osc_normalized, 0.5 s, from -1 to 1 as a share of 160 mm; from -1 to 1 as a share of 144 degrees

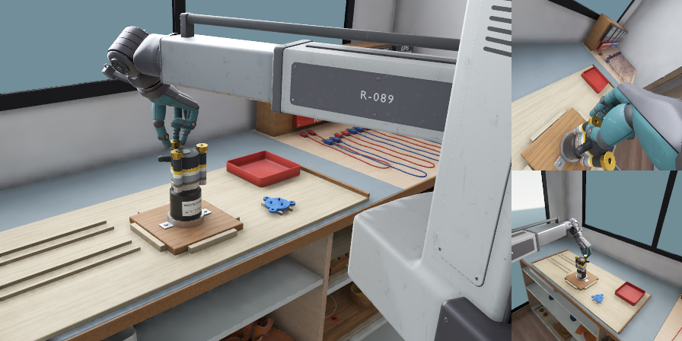R 659 343 200, 0 0 -100, 57 -82 0, 15, tips 17 33 122, 23 61 122, 6 64 122, -8 29 72, -16 30 63. Base. Camera -399 533 572, 87 -31 -38, -32 -95 3

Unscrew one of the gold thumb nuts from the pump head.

[-0.007, 0.003, -0.001, -0.003, -0.001, 0.138, 1.00, -0.007, 0.008, -0.004, 0.000, 0.000, 0.000, 0.000, 0.000, 0.000, 0.002, -0.006, -0.029, -0.003, 0.005, -0.015, 0.000, 0.000, 0.000]
